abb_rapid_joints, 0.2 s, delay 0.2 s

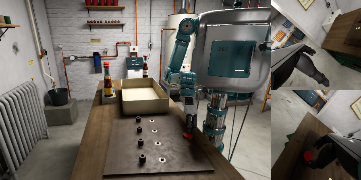R joints 7 15 -21 108 8 -71 14, 436 -166 63, 0 0 -100, 98 19 0, 55, tips 15 12 124, 24 82 125, 6 81 125. L joints 64 38 -68 125 38 -97 73, 436 130 260, 0 0 -100, -100 0 0, 96, tips 15 12 123, 21 -106 124, 4 -106 125. Torso joints 474. Base. Camera 1066 -166 453, -87 -35 -34, -37 93 -1
T_ROB_R: MoveAbsJ [7.0,14.9,-20.6,107.9,7.6,-71.1,14.0], vmax, fine, tool0;
T_ROB_R: g_MoveTo 54.6;
T_ROB_R: Set_thumb [14.9,11.9,124.1];
T_ROB_R: Set_index [24.1,81.6,125.4];
T_ROB_R: Set_middle [6.5,81.5,125.2];
T_ROB_L: MoveAbsJ [64.4,38.2,-67.6,125.4,38.0,-97.2,73.3], vmax, fine, tool0;
T_ROB_L: g_MoveTo 96.0;
T_ROB_L: Set_thumb [15.2,12.0,123.1];
T_ROB_L: Set_index [21.2,-105.7,124.2];
T_ROB_L: Set_middle [4.1,-106.2,125.3];
Set_torso [473.6];
Set_base [0.0,0.0,0.0];

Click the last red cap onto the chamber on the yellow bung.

T_ROB_R: MoveAbsJ [6.5,14.8,-20.7,107.1,7.4,-69.7,14.1], vmax, fine, tool0;
T_ROB_R: g_MoveTo 54.9;
T_ROB_R: Set_thumb [14.9,11.6,124.1];
T_ROB_R: Set_index [24.1,81.7,125.0];
T_ROB_R: Set_middle [6.3,81.2,124.8];
T_ROB_L: MoveAbsJ [64.3,38.3,-67.6,125.4,38.0,-97.1,73.2], vmax, fine, tool0;
